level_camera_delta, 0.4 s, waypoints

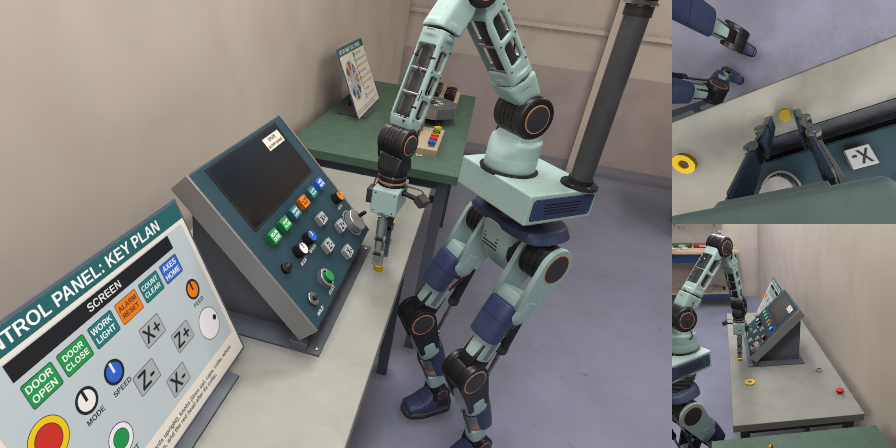R 168 630 1067, 1 100 1, -37 1 -93, 36. Base. Camera 1480, 4 47 88, 100 -9 0

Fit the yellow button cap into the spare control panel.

R499522500500500500500 B500500500
